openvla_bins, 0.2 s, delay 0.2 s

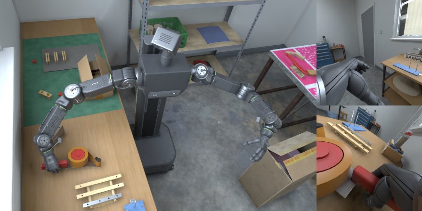R -542 348 1359, 4 60 80, 39 73 -56, 0, tips 6 19 100, 16 29 89, 4 28 84, -8 26 80, -17 26 77. L 463 234 1268, -74 56 38, -7 -63 77, 81, tips 12 11 103, 18 -89 104, 3 -90 106, -11 -90 102, -23 -88 86. Base. Camera 1336, 12 -64 -76

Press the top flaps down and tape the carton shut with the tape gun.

128 130 125 108 124 129 0 128 128 128 128 128 128 128 128 128 128 128 128 128 128 128 128 128 128 128 128 128 255 128 128 128 128 128 128 128 128 128 128 128 128 128 128 128 128 128 128
